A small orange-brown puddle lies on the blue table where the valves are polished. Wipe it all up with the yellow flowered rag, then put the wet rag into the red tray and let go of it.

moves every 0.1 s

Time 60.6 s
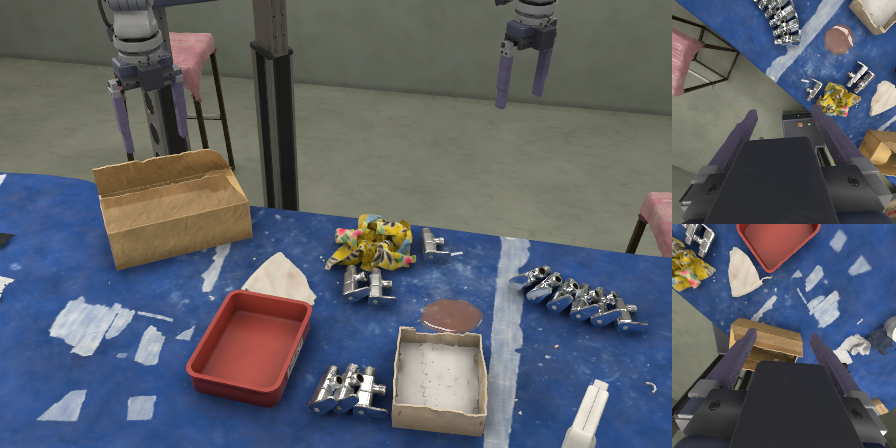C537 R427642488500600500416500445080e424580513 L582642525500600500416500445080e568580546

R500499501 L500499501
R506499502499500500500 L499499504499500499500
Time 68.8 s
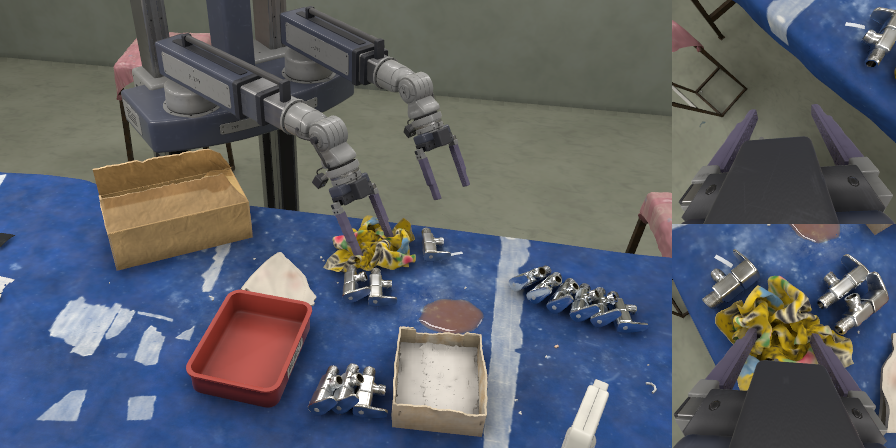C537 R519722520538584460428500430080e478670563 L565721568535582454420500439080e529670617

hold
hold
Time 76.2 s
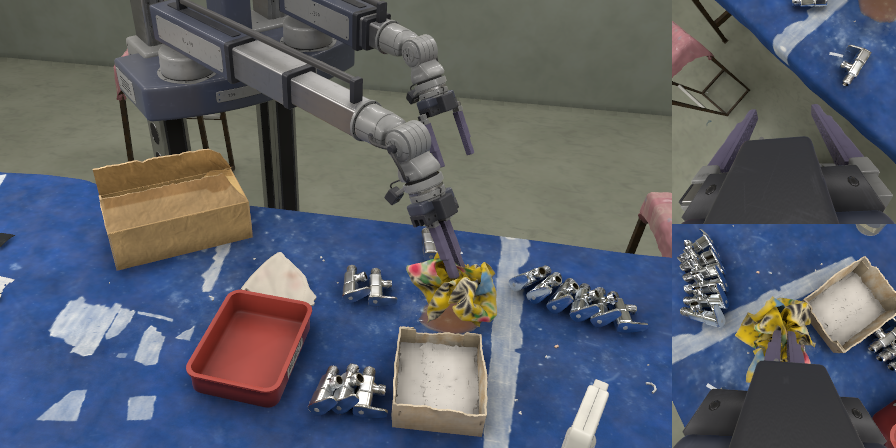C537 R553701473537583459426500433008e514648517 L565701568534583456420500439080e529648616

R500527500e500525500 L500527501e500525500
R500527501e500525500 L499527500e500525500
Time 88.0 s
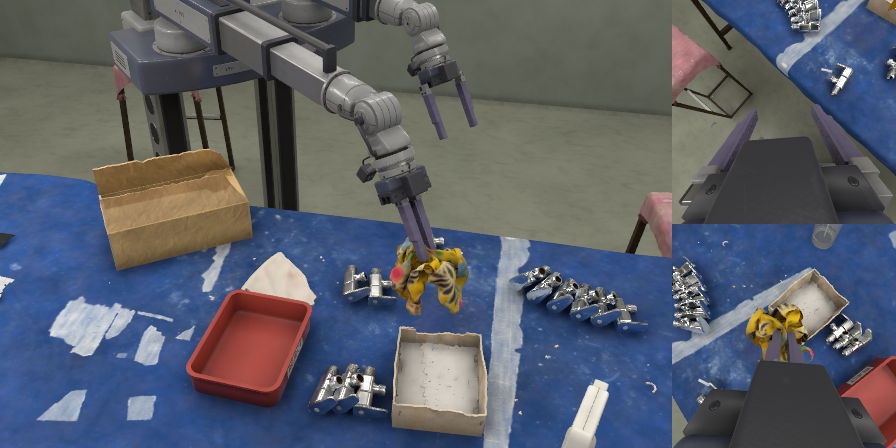C537 R535683462534582454419500441008e502631511 L565682568535582454420500439080e528631617

R439499487500508500500
R440500487500508500500
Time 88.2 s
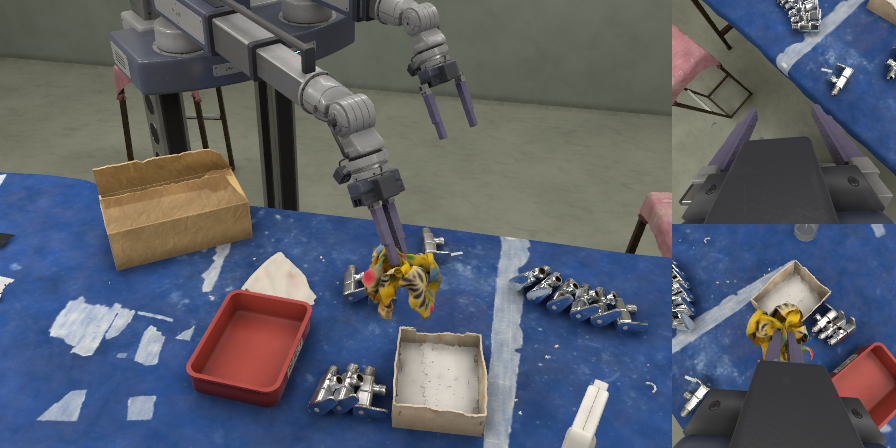C537 R523683460531582453416500445008e492631510 L565682568535582454420500439080e528631617

R439500488500508501500
R438500488500509501500
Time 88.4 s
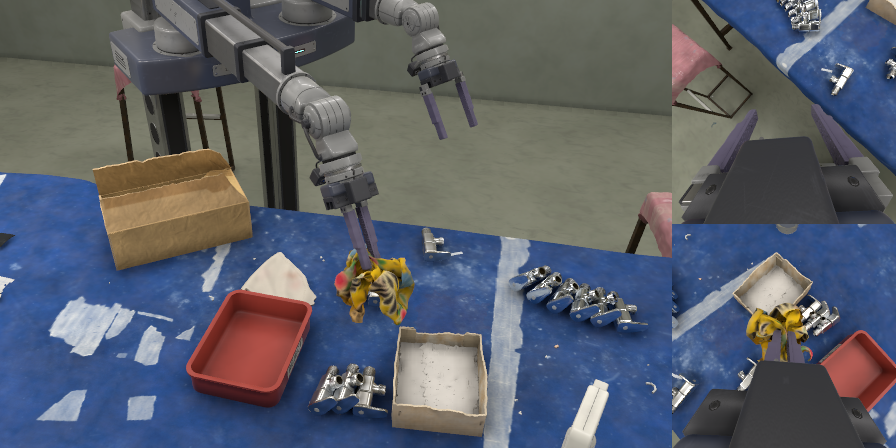C537 R512683457528583451414500450008e483631509 L565682568535582454420500439080e528631617

R438499488500509500500
R438499488500509500500
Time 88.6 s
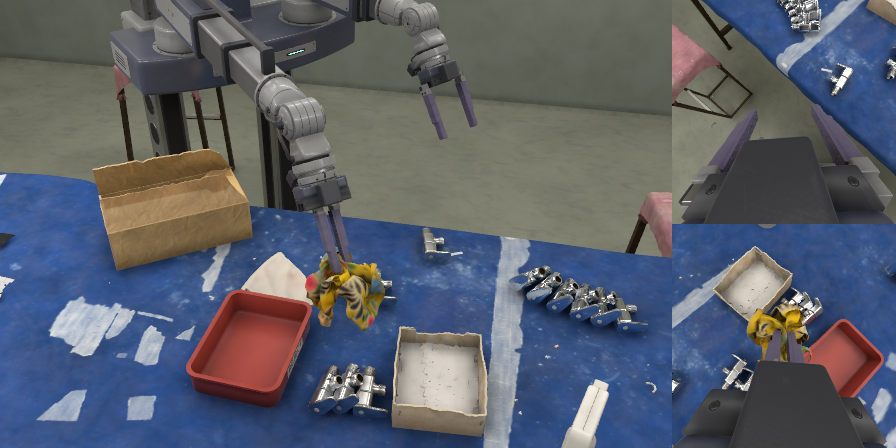C537 R500683455526583450411500455008e475631509 L565682568535582454420500439080e528631617

R437499488500509500500
R438499489500509501500
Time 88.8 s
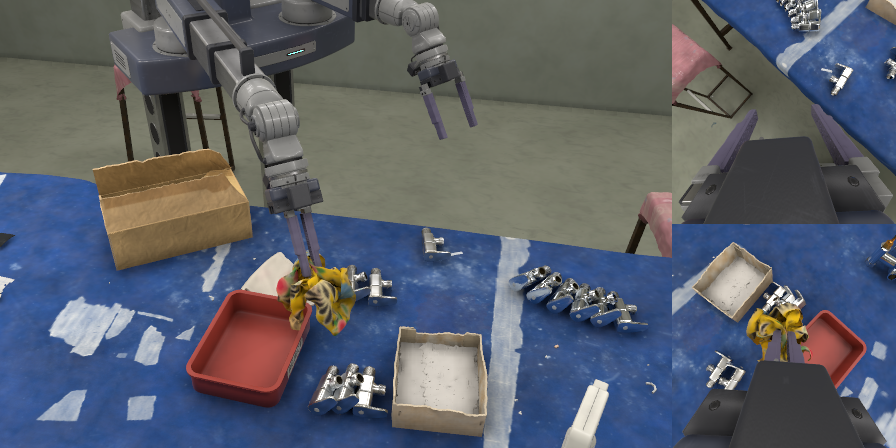C537 R487683452523583448408500460008e466631508 L565682568535582454420500439080e528631617

R440499489500509501500
R446499490500508500500
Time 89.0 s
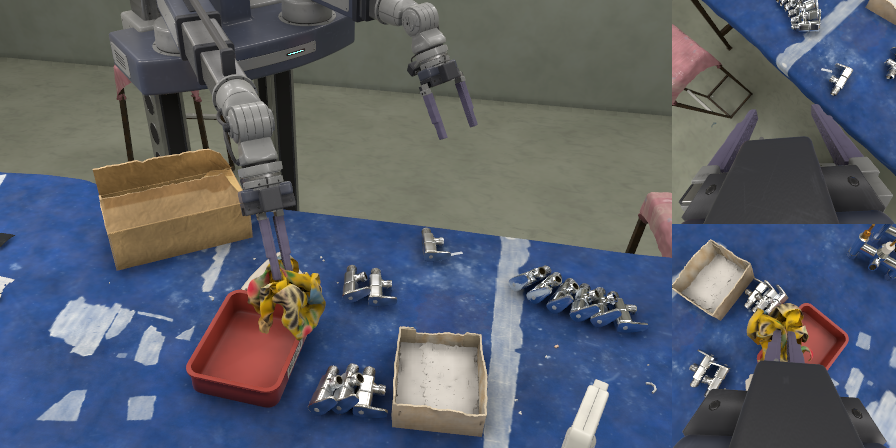C537 R476683450519583447406500465008e457631507 L565682568535582454420500439080e528631617

R456499492500507500500
R468499495500505500500
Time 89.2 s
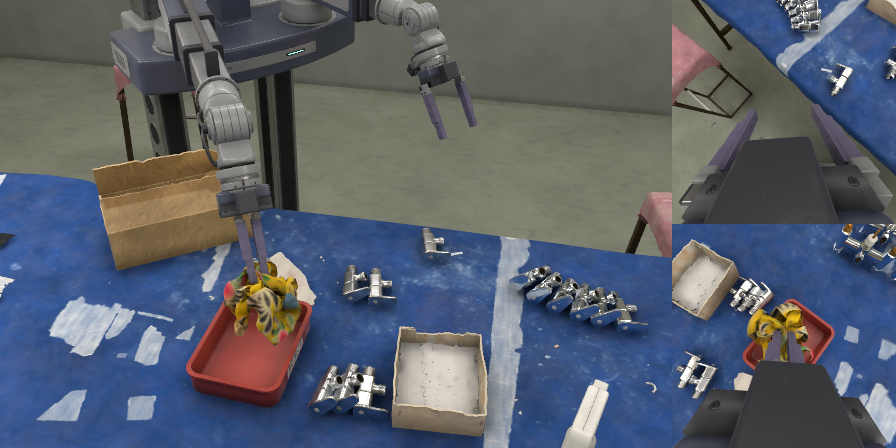C537 R468683449518583447405500469008e451631506 L565682568535582454420500439080e528631617

R483499498
hold
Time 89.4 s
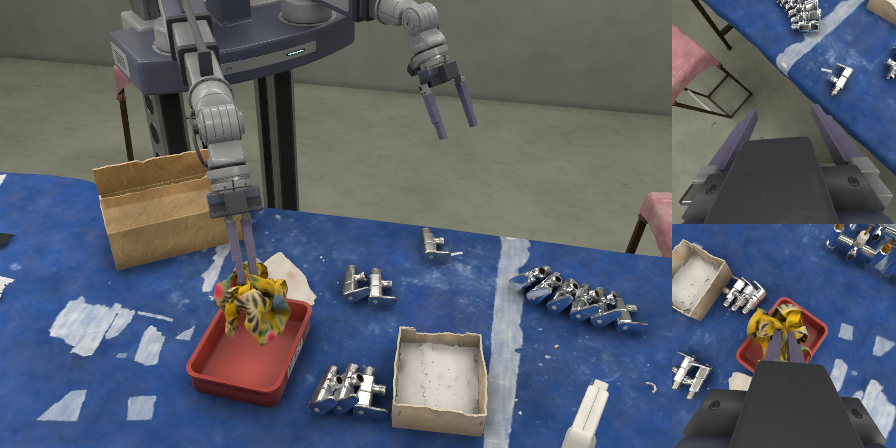C537 R465683448517583446404500470008e448631506 L565682568535582454420500439080e528631617

hold
hold
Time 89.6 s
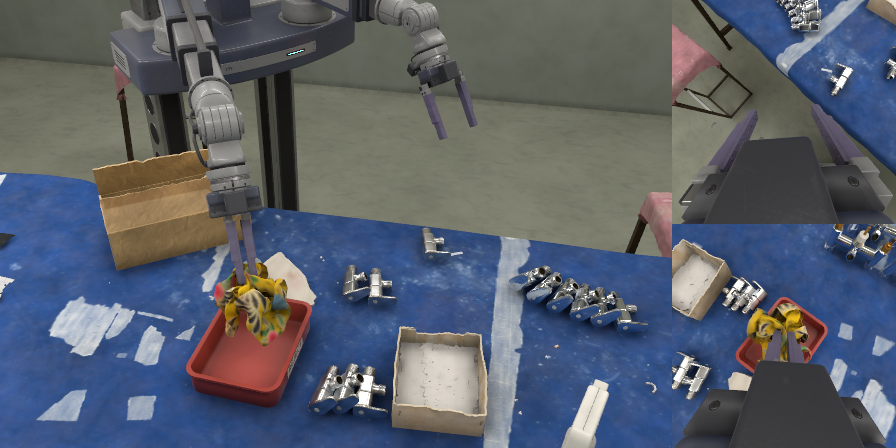C537 R465683448517583446404500471008e448631506 L565682568535582454420500439080e528631617

R501499500500501500500
hold
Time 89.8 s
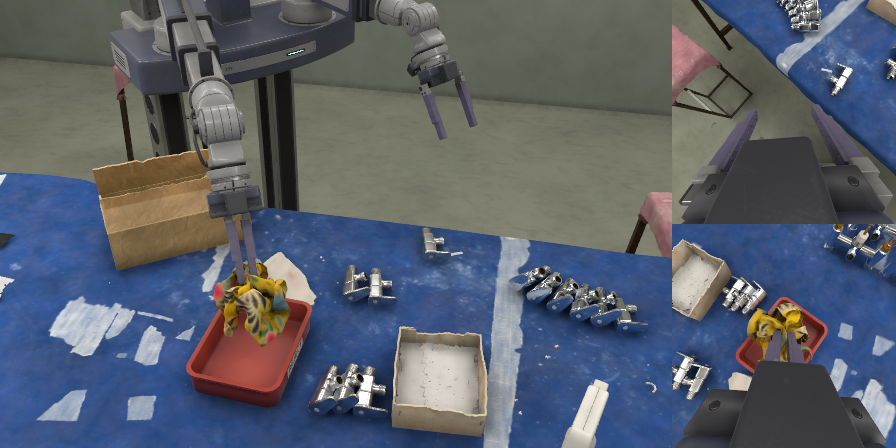C537 R465683448516583446404500471008e448631506 L565682568535582454420500439080e528631617

hold
R500499501
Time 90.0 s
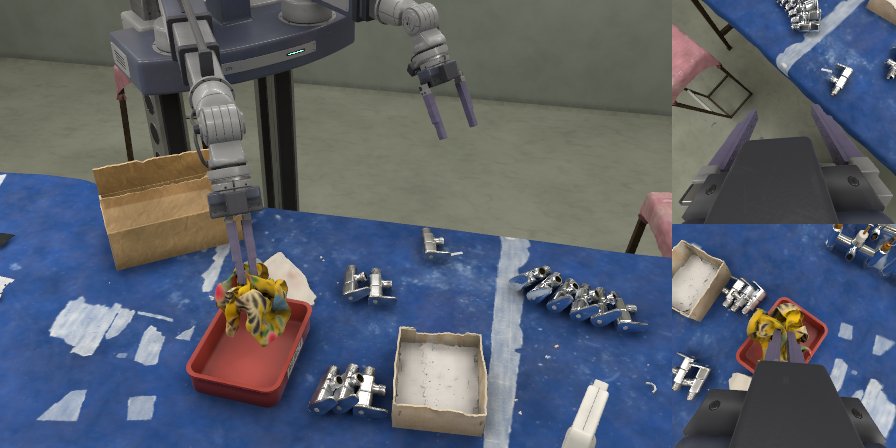C537 R465683448516583446404500471008e448631506 L565682568535582454420500439080e528631617

hold
hold
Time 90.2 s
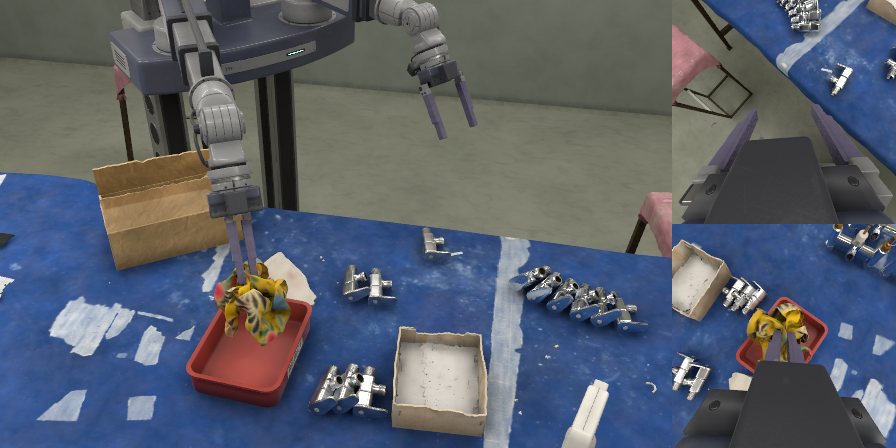C537 R465683448516583446404500471008e448631506 L565682568535582454420500439080e528631617

hold
hold
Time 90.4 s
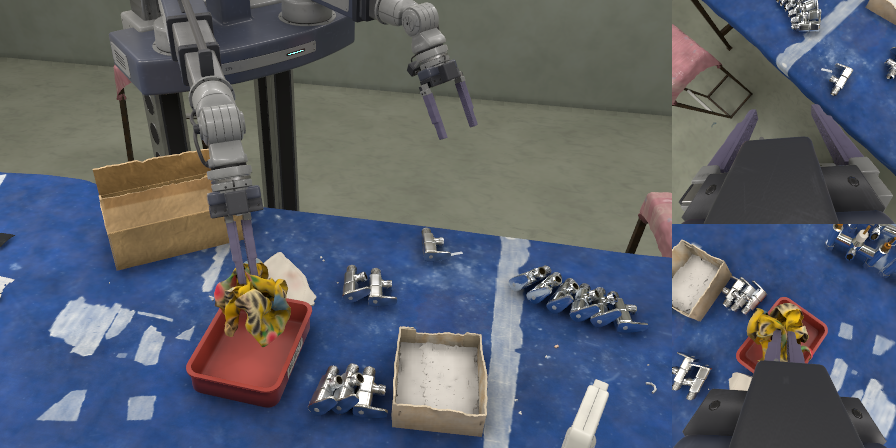C537 R465683448516583446404500471008e448631506 L565682568535582454420500439080e528631617

hold
hold
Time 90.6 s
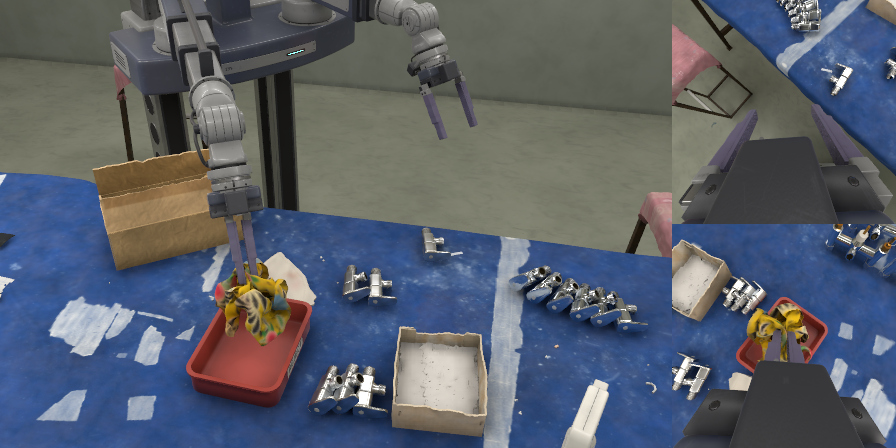C537 R465683448516583446404500471008e448631506 L565682568535582454420500439080e528631617

hold
hold
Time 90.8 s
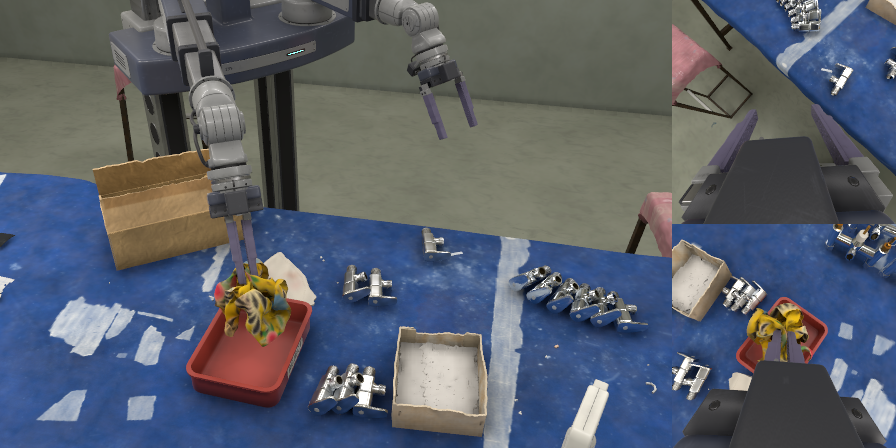C537 R465683448516583446404500471008e448631506 L565682568535582454420500439080e528631617

hold
hold
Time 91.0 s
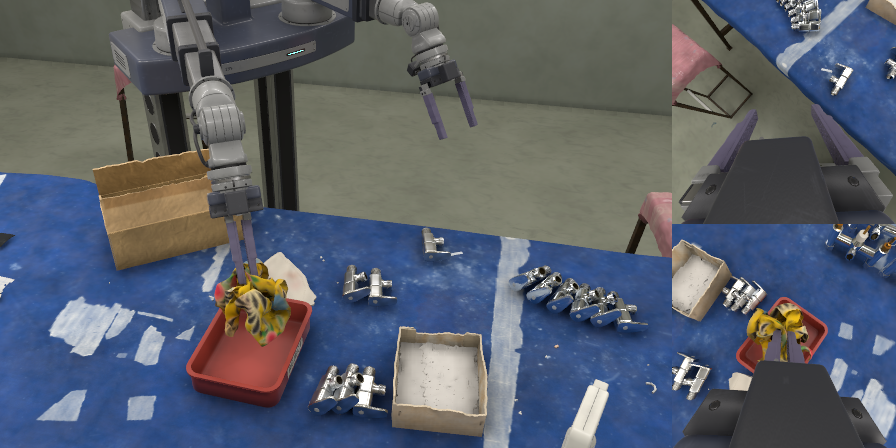C537 R465683448516583446404500471008e448631506 L565682568535582454420500439080e528631617

hold
hold
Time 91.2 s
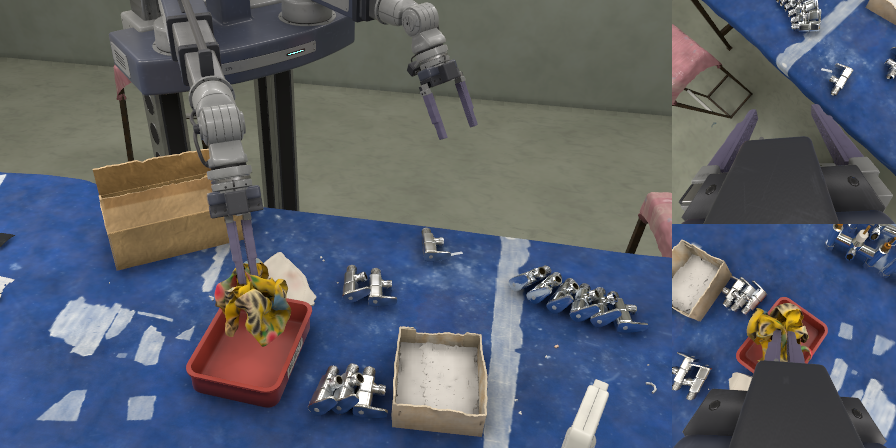C537 R465683448516583446404500471008e448631506 L565682568535582454420500439080e528631617

hold
R500500500 L500501500
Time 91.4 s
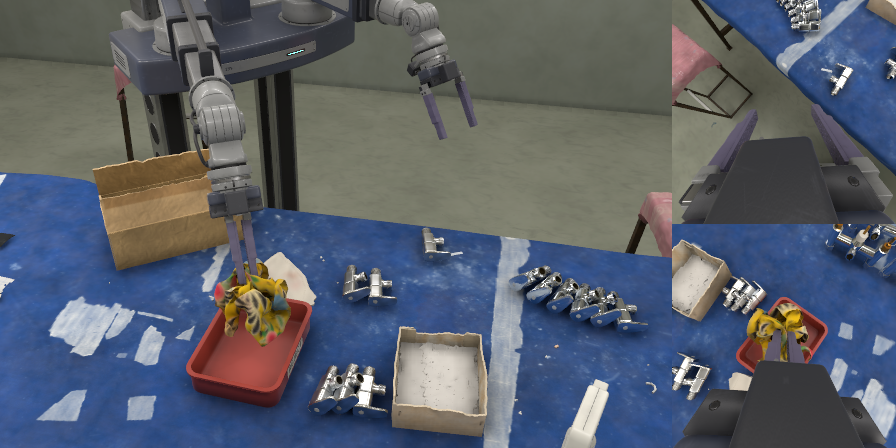C537 R465683448516583446404500471008e448631506 L565682568535582454420500439080e528631617

R500505500e500506500 L500505500e500506500
R500512500e500513500 L500512501e500513501
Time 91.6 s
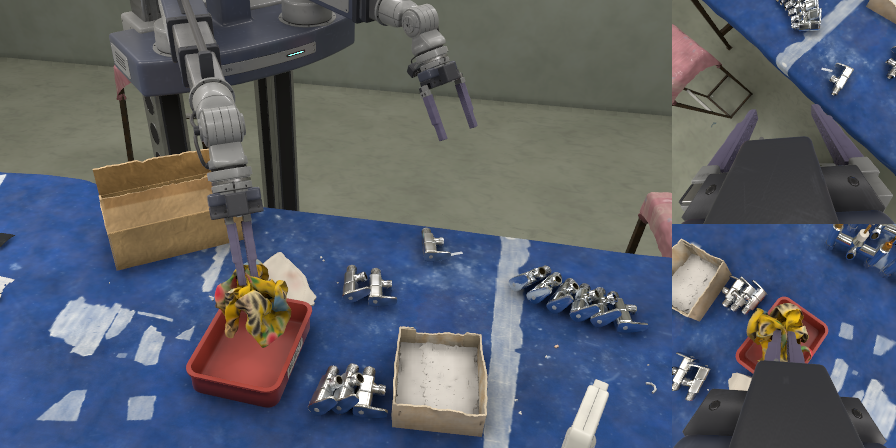C537 R465684448516583446404500471008e448632506 L565684568535582454420500439080e528632617

R500520501e500520499 L500520501e501520500
R500526501e500524498 L500527501e502524499
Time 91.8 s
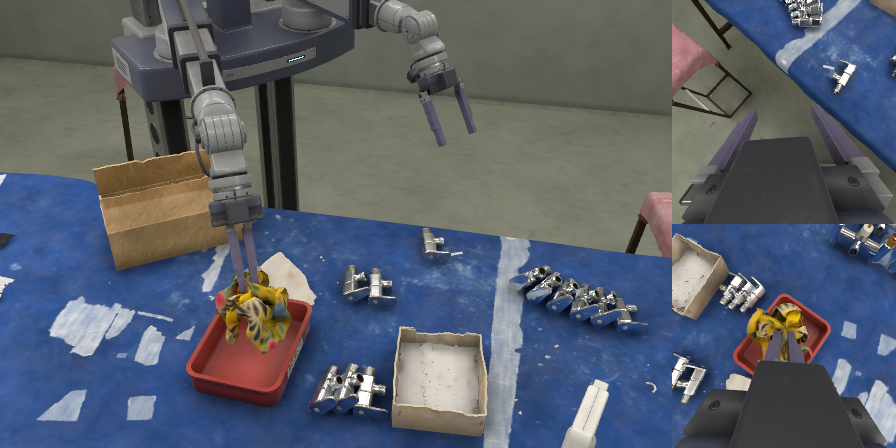C537 R465689448516583446404500471008e448635506 L565688568535582454420500439080e528635617

R500532501e501526496 L500532500e503526496
R500529500e501525497 L500529500e502525497
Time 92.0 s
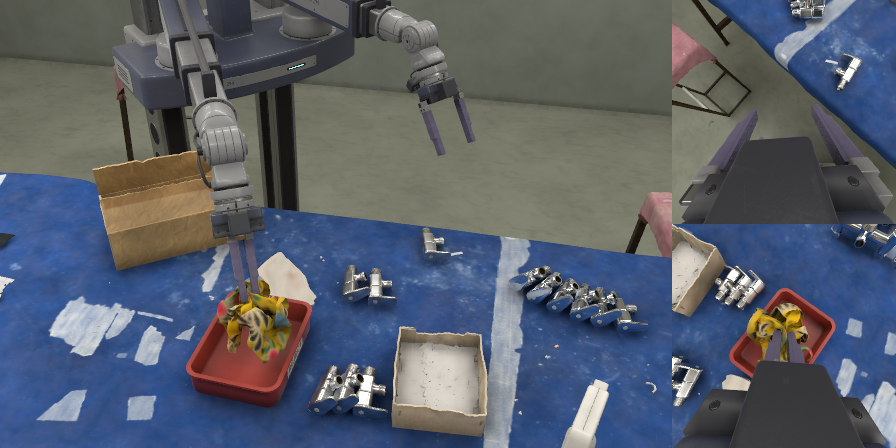C537 R465694448516584448404500471008e448640505 L565694568534583456420500439080e529640616

R500528500e500525498 L500528500e501525499
R500528501e500525499 L500528501e501525500
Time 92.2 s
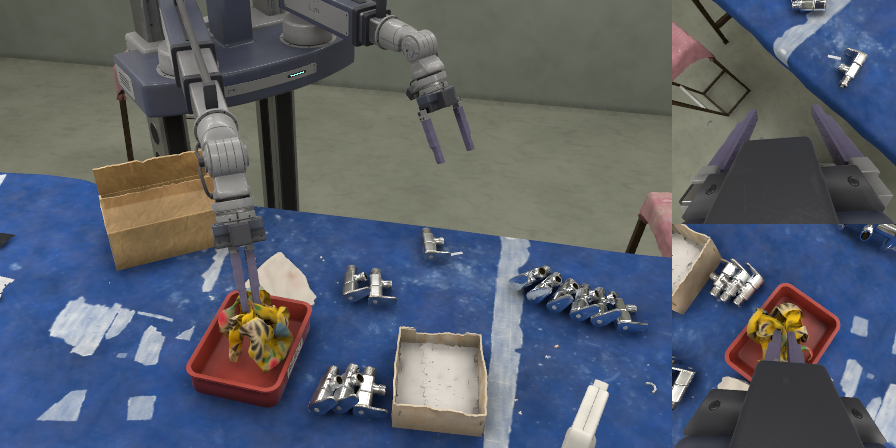C537 R465699448516584448404500471008e448645505 L565699568534583455420500439080e529645616

R500528501e500525499 L500528500e501525499
R500528500e500525499 L500528500e501525499
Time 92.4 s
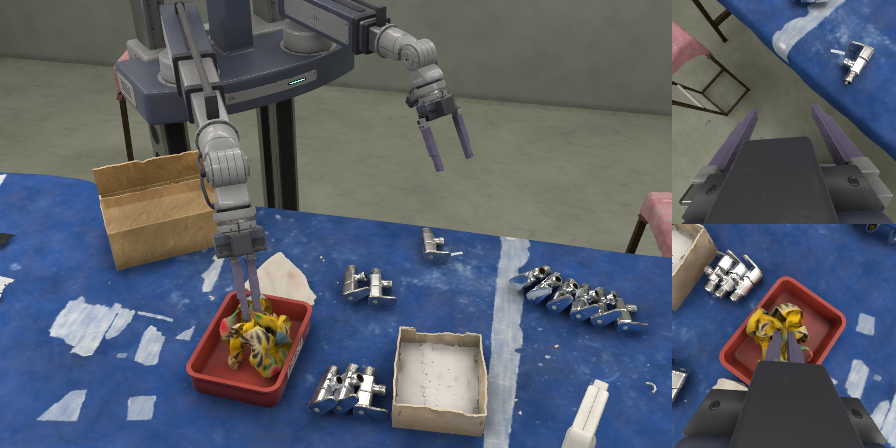C537 R465704448516584448404500471008e448650505 L565704568534583455420500439080e529650616

R500527500e500525499 L500528500e501525500
R500528500e500525499 L500528501e501525500
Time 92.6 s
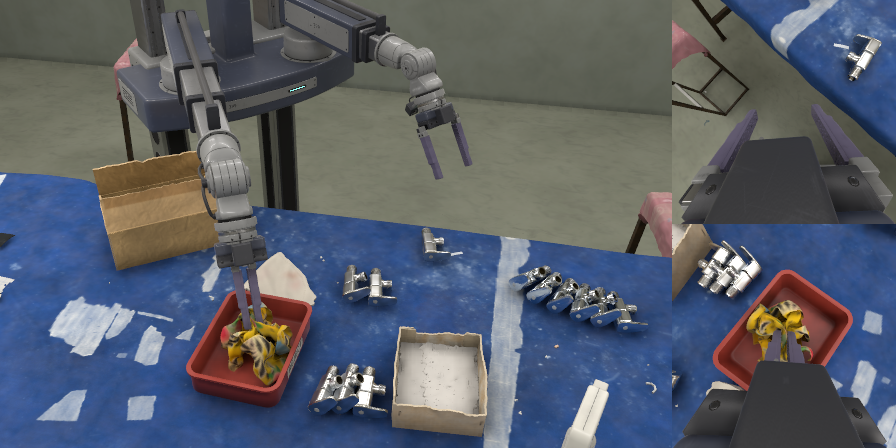C537 R465709448516584448404500471008e448655505 L565709568534583455420500439080e529655616

R500526501e500525501 L500526501e500525501
R500521501e499525504 L500521500e498525503
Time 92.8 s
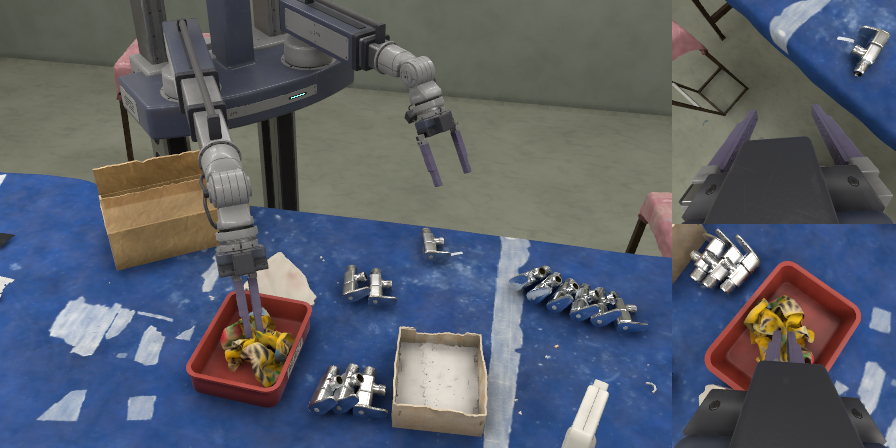C537 R465714448516584447404500471008e448660505 L565713568534583455420500439080e529660616

R500513501e499517504 L500514500e498517503
R500505500
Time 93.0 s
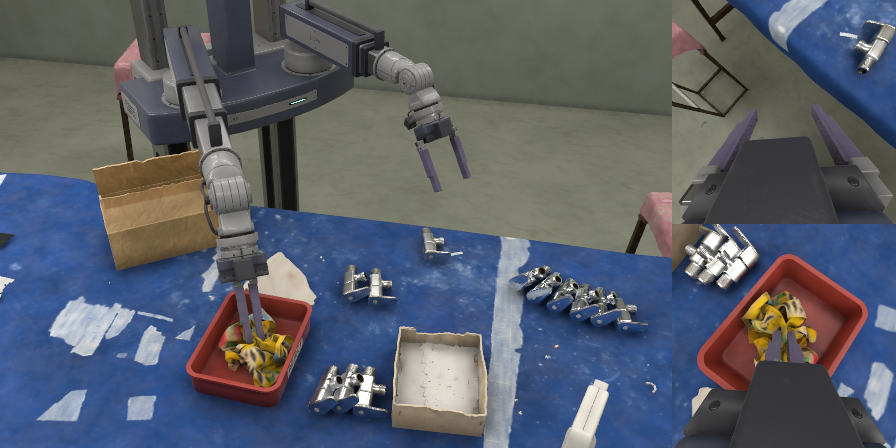C537 R465717449516583446404500471008e448664506 L565716568535582454420500439080e528664617

hold
hold
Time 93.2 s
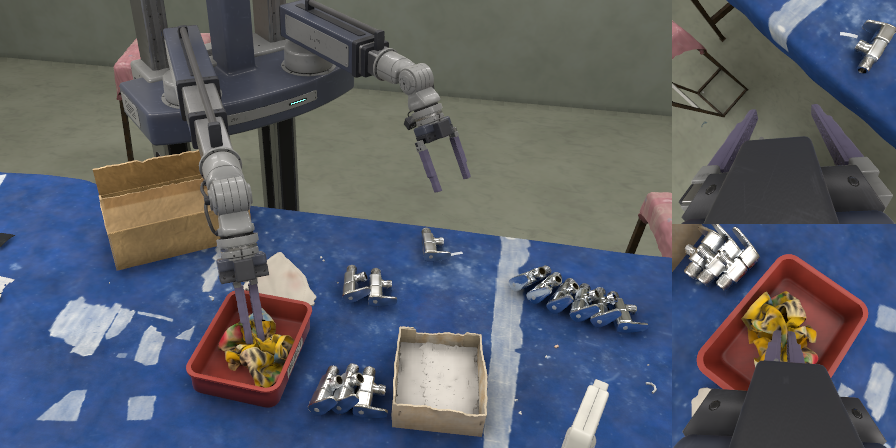C537 R465717448516583446404500471008e448665506 L565716568535582454420500439080e528665617

hold
hold
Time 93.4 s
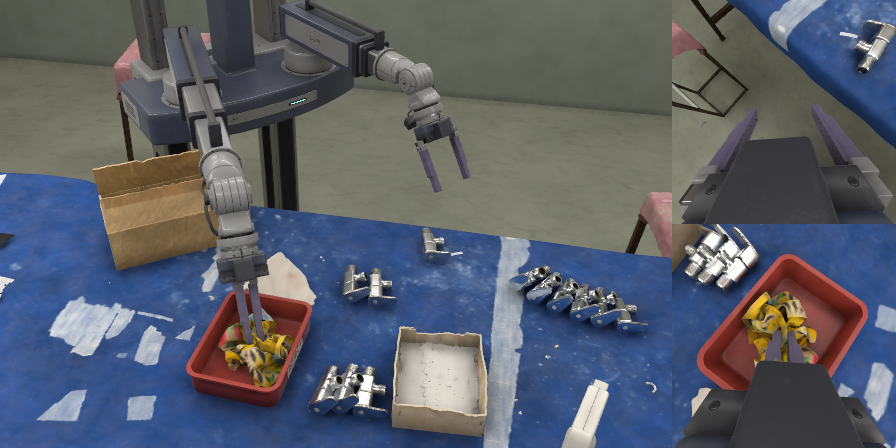C537 R465717448516583446404500471008e448664506 L565716568535582454420500439080e528664617

R500499501500500500540
R500499501500500500540
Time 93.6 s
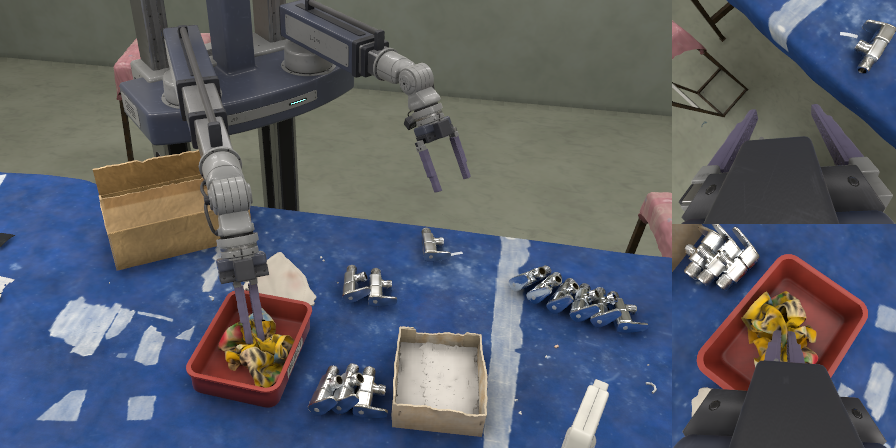C537 R465717449516583446404500471008e448665506 L565716568535582454420500439080e528665617

R500499500500500500540
R500499500500500500540
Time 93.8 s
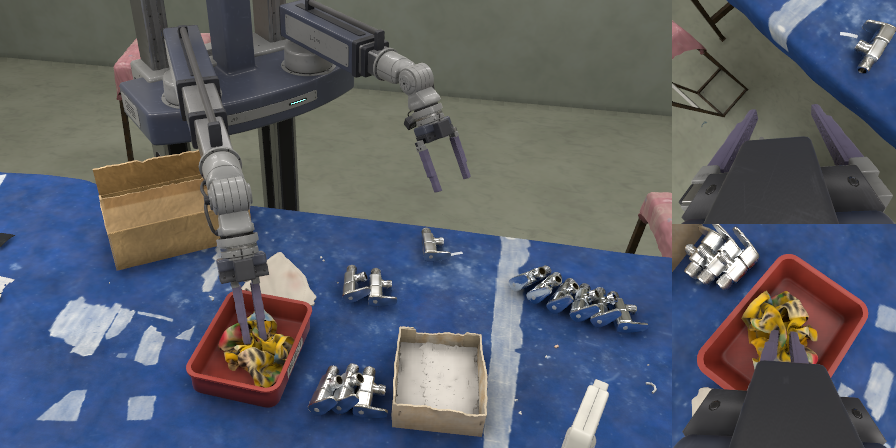C537 R465717448516583446404500471020e448665506 L565716568535582454420500439080e528665617

R500499500500500500540
R500499501500500500535
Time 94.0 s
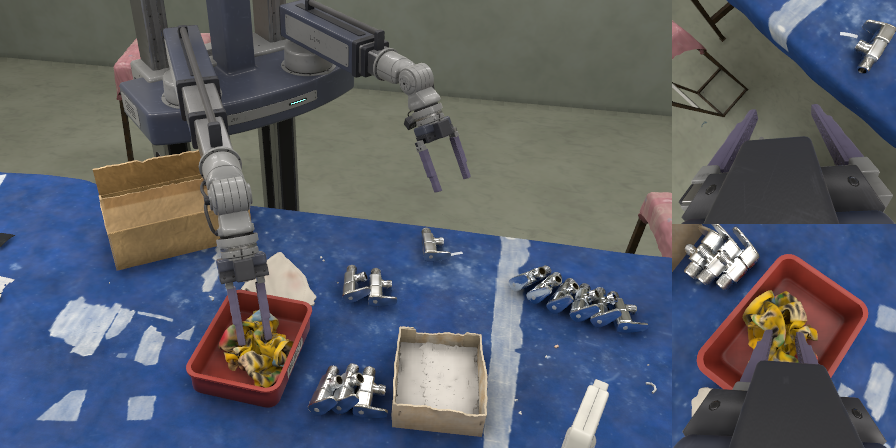C537 R465717448516583446404500471038e448665506 L565716568535582454420500439080e528665617

hold
hold
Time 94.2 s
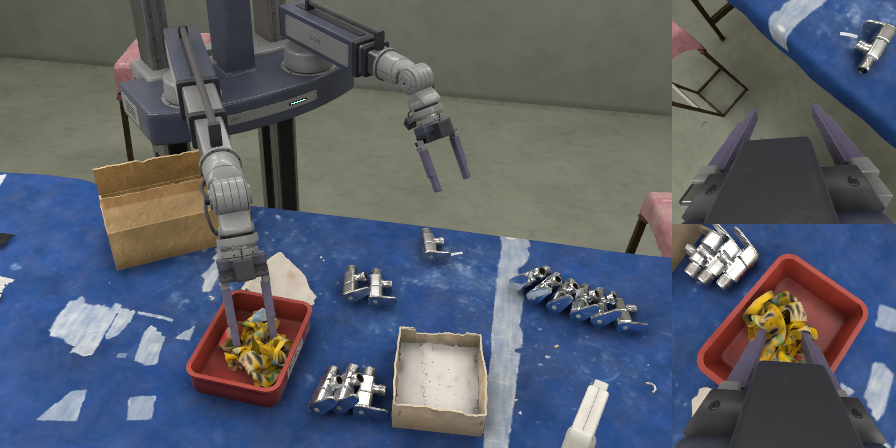C537 R465717449516583446404500471052e448665506 L565716568535582454420500439080e528665617

R500499500
hold
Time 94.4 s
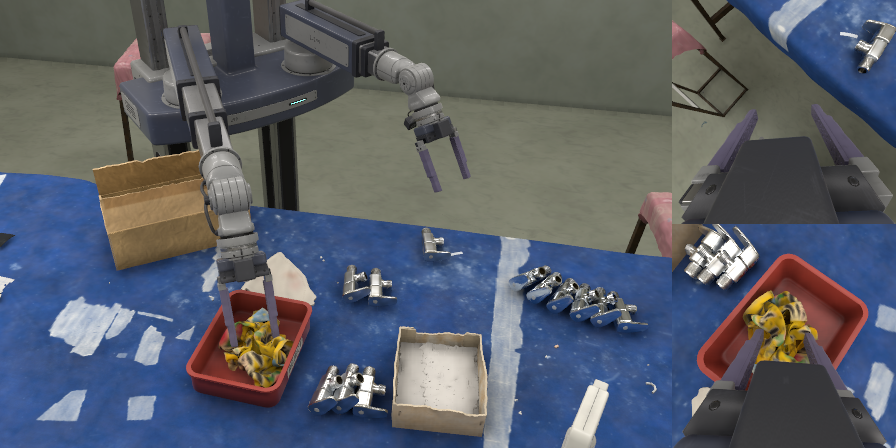C537 R465717449516583446404500471060e448665506 L565716568535582454420500439080e528665617

hold
hold
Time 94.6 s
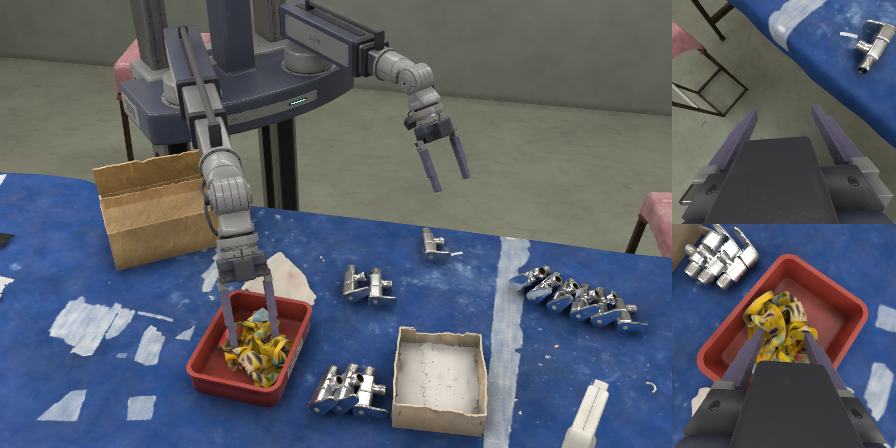C537 R465717448516583446404500471060e448665506 L565716568535582454420500439080e528665617

R500498500 L500498500
R500494500e500495500 L500494500e500495501
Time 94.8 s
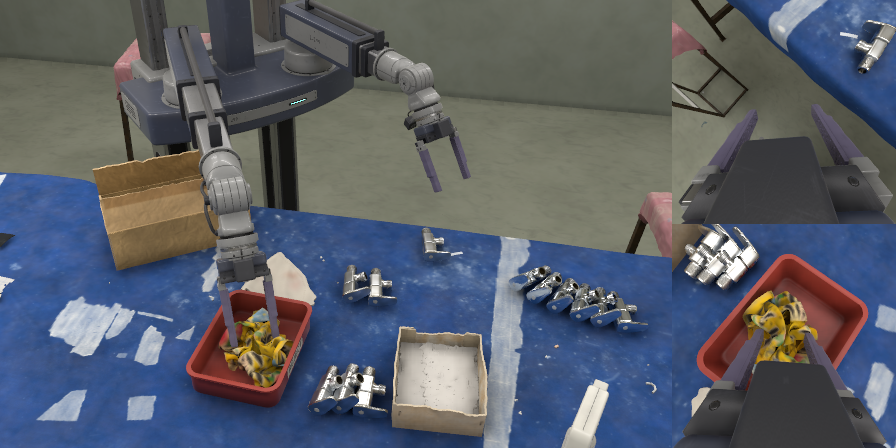C537 R465717448516583446404500471060e448665506 L565716568535582454420500439080e528665617

R500486500e500488500 L500487500e500488500
R500477500e500480501 L500478501e500480501
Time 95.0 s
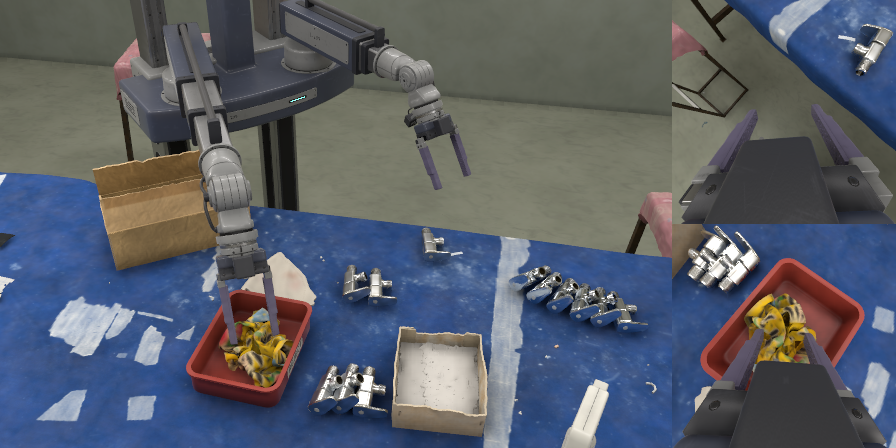C537 R465715448516583446404500471060e448663506 L565714568535582454420500439080e528663617

R500471501e499476503 L500471501e499476503
R500466501e498475505 L500466501e497475505
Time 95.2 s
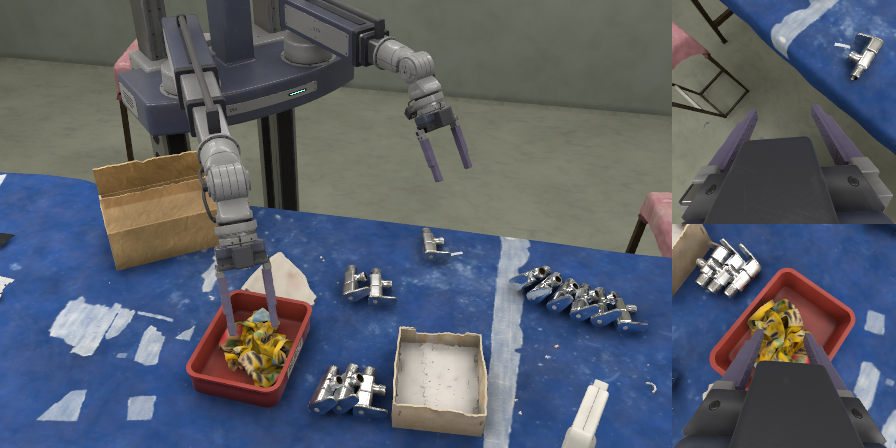C537 R465708448516582446404500471060e448658506 L565708568535581454420500439080e528658617

R500467501e499475504 L500468500e498475503
R500470500e499475502 L500470500e499475501
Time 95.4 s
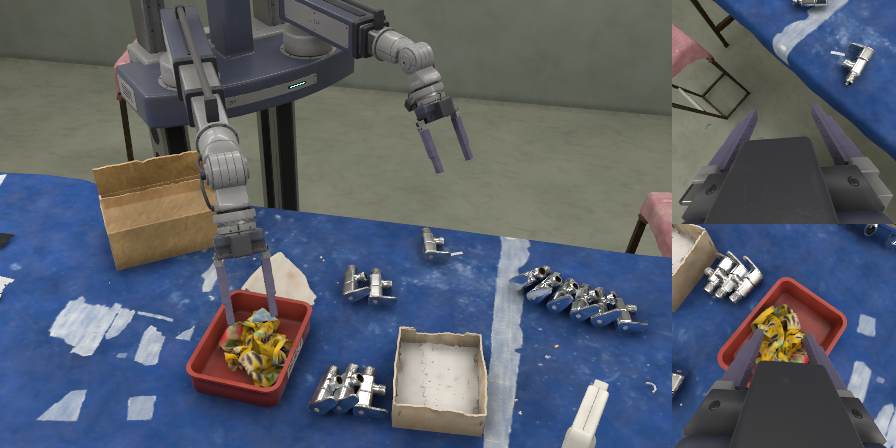C537 R465704449517582445404500471060e448653507 L565703569536581453420500439080e528653618

R500471500e500475500 L500471500e500475500
R500470500e500475501 L500471500e500475501
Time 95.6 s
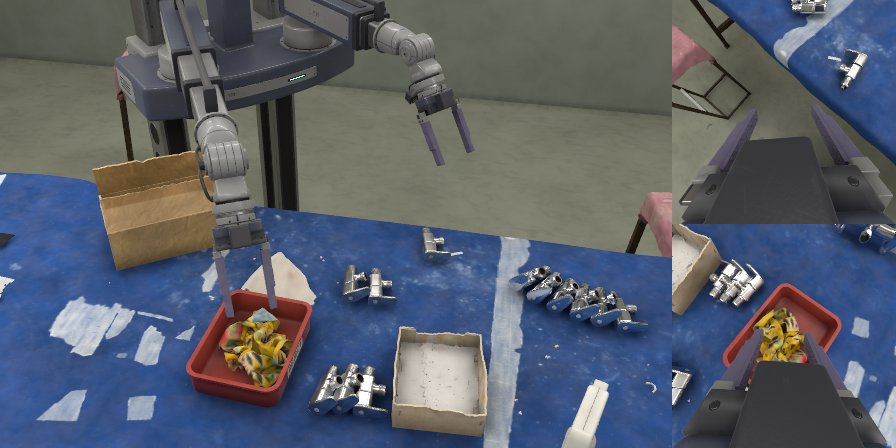C537 R465698448517582445404500471060e448648507 L565697568536581453420500439080e528648618

R500472501e500475500 L500473500e501475500
R500478501e501477497 L500478500e502477497
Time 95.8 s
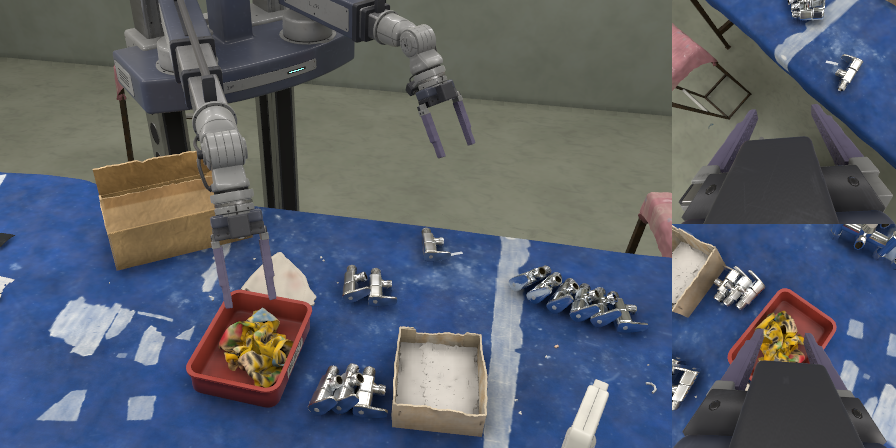C537 R465693449517582445404500471060e448643507 L565693568535581454420500439080e528643617

hold
R500496500
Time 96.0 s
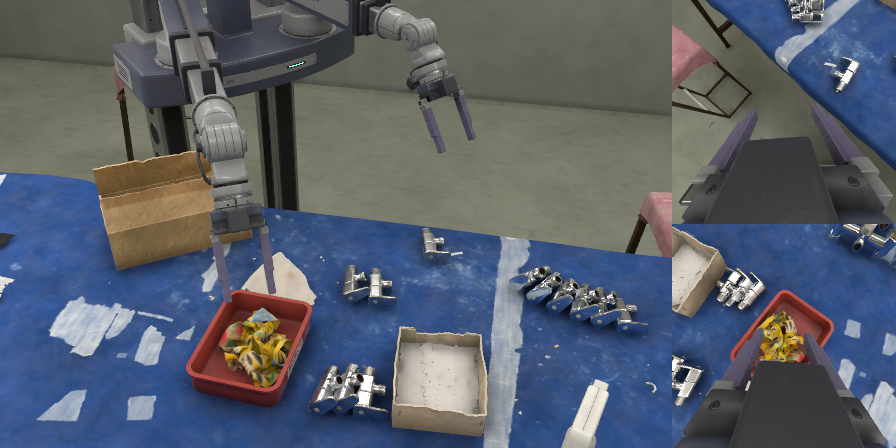C537 R465691449516583447404500471060e448639506 L565691568535582454420500439080e528639617

L500500501
hold
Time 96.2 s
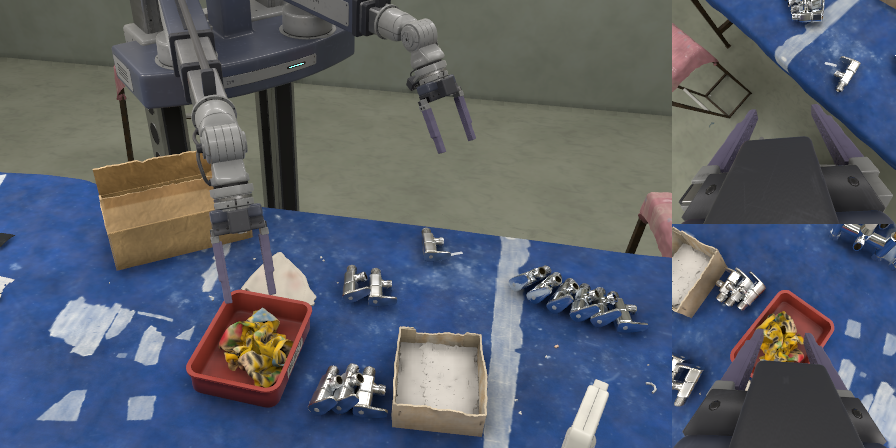C537 R465692448516583446404500471060e448639506 L565691568535582454420500439080e528639617

hold
hold
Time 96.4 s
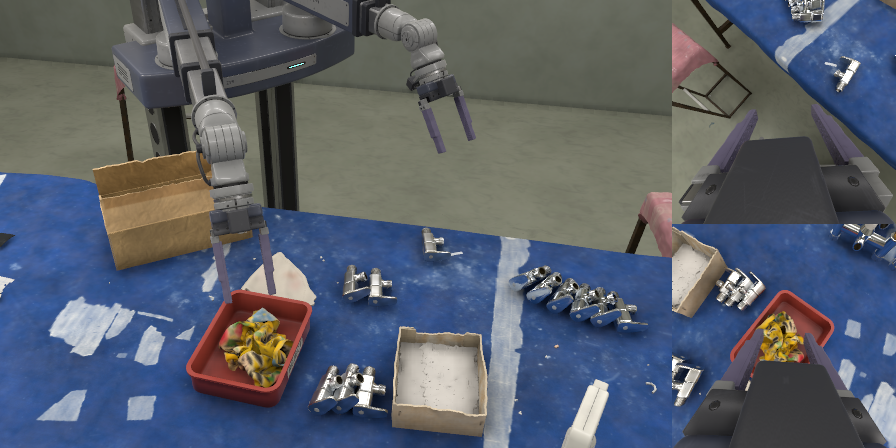C537 R465692448516583446404500471060e448640506 L565691568535582454420500439080e528640617

hold
hold
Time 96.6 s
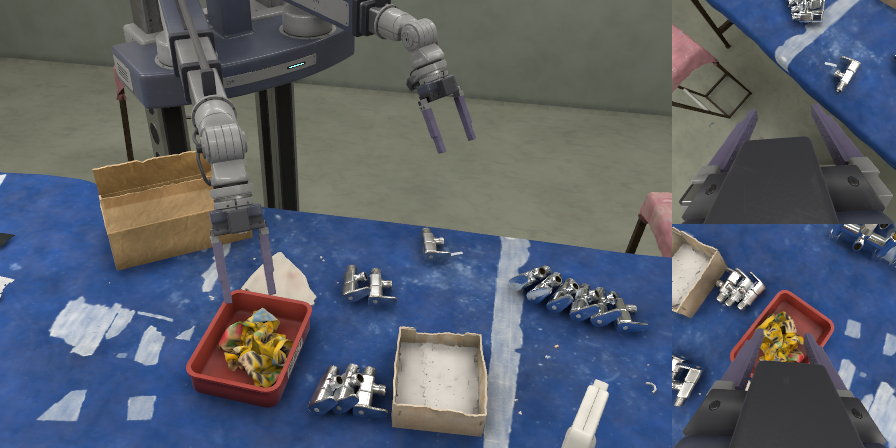C537 R465692448516583446404500471060e448640506 L565691568535582454420500439080e528640617

hold
hold
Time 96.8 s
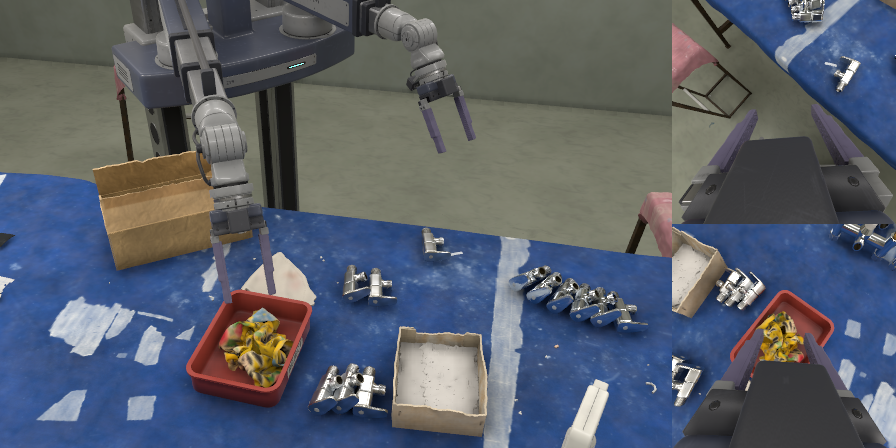C537 R465692448516583446404500471060e448639506 L565691568535582454420500439080e528639617

hold
hold
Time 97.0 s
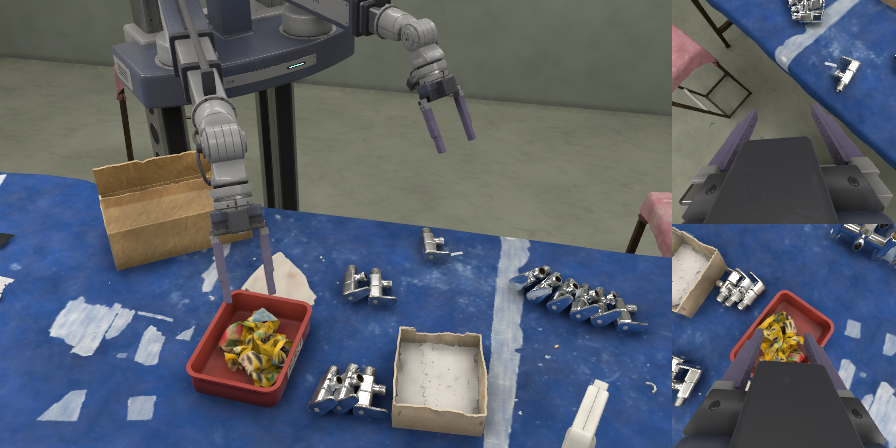C537 R465692448516583446404500471060e448639506 L565691568535582454420500439080e528639617

hold
hold
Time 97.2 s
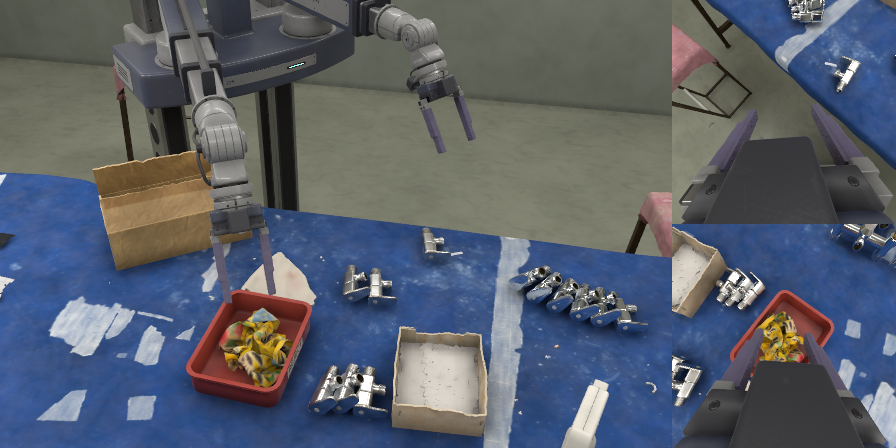C537 R465692448516583446404500471060e448639506 L565691568535582454420500439080e528639617

hold
hold
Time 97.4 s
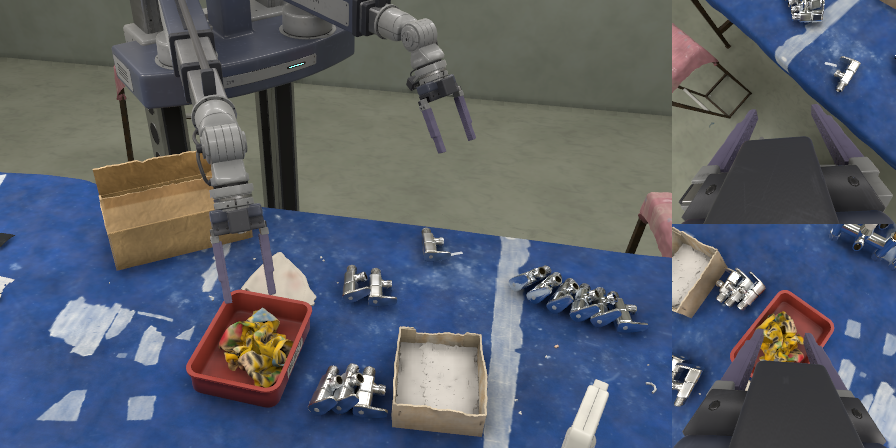C537 R465692448516583446404500471060e448639506 L565691568535582454420500439080e528639617

hold
hold
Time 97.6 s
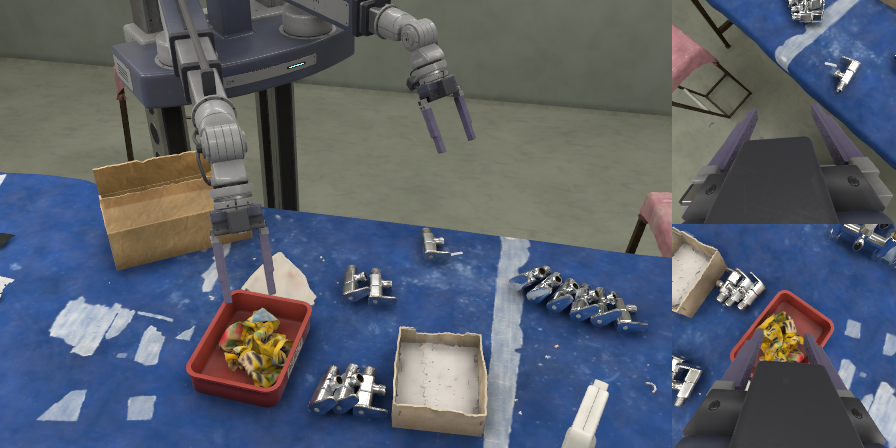C537 R465692448516583446404500471060e448639506 L565691568535582454420500439080e528639617

done
